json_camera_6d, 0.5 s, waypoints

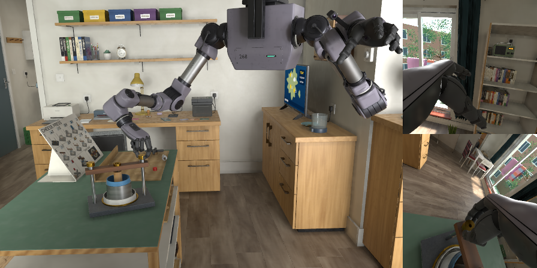R -243 86 1384, 2 97 24, 91 8 -42, 21, tips 15 30 124, 22 66 125, 5 67 125, -11 40 63, -27 38 57. L 369 -196 788, -51 73 -45, -44 23 87, 96, tips 15 12 123, 26 -105 124, 5 -106 125, -16 -106 122, -40 -102 103. Base. Camera 607, -2 -97 -24
{"right": {"position": [-0.243, 0.086, 1.384], "rotation": [0.423, -0.231, 0.876, 0.906, 0.082, -0.416], "gripper": 0.021, "thumb": [0.015, 0.030, 0.124], "index": [0.022, 0.066, 0.125], "middle": [0.005, 0.067, 0.125], "ring": [-0.011, 0.040, 0.063], "little": [-0.027, 0.038, 0.057]}, "left": {"position": [0.369, -0.196, 0.788], "rotation": [-0.739, -0.641, -0.206, -0.442, 0.231, 0.867], "gripper": 0.096, "thumb": [0.015, 0.012, 0.123], "index": [0.026, -0.105, 0.124], "middle": [0.005, -0.106, 0.125], "ring": [-0.016, -0.106, 0.122], "little": [-0.040, -0.102, 0.103]}, "base": [0.000, 0.000, 0.000]}

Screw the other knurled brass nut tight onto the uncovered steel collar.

{"right": {"position": [-0.241, 0.085, 1.384], "rotation": [0.999, -0.030, 0.017, 0.024, 0.245, -0.969], "gripper": 0.006, "thumb": [0.019, 0.062, 0.111], "index": [0.020, 0.047, 0.119], "middle": [0.005, 0.050, 0.118], "ring": [-0.011, 0.041, 0.058], "little": [-0.027, 0.039, 0.053]}, "left": {"position": [0.369, -0.196, 0.789], "rotation": [-0.739, -0.641, -0.207, -0.442, 0.230, 0.867], "gripper": 0.096, "thumb": [0.015, 0.012, 0.123], "index": [0.026, -0.105, 0.124], "middle": [0.005, -0.106, 0.125], "ring": [-0.016, -0.106, 0.122], "little": [-0.040, -0.102, 0.103]}, "base": [0.000, 0.000, 0.000]}
